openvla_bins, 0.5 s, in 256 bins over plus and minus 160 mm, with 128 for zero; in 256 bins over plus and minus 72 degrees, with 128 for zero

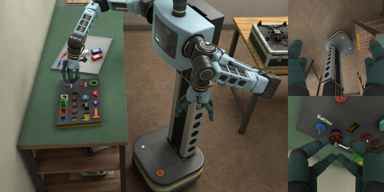R -402 -87 1649, -28 83 49, 68 53 -51, 20, tips 19 -18 131, 19 18 132, -19 8 129, -19 -8 129. L 196 65 1196, -3 72 70, -99 -12 9, 112, tips 19 66 131, 19 -66 131, -19 -66 131, -19 66 131. Base. Camera 2046, 3 -72 -70

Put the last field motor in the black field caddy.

148 203 52 128 132 132 12 128 128 128 128 128 128 128 128 128 128 128 128 128 128 128 128 128 128 255 128 128 128 128 128 128 128 128 128 128 128 128 128 128 128
